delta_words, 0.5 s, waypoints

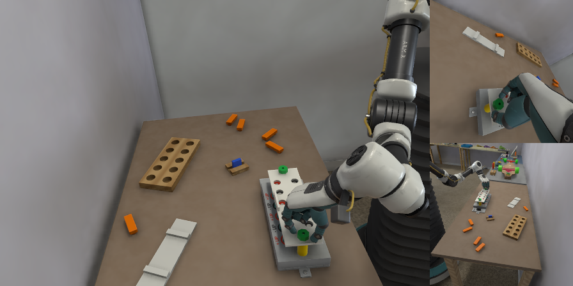R 129 571 501, 0 100 0, -83 0 55, 17, tips 16 24 125, 15 70 125, 6 44 74, -10 40 66, -22 39 59. Base. Camera 667, -6 55 83, 99 10 0

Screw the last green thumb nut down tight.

R ccw 42 close 1t500501499i501500500m500500499r500501500l501499498 B500500500
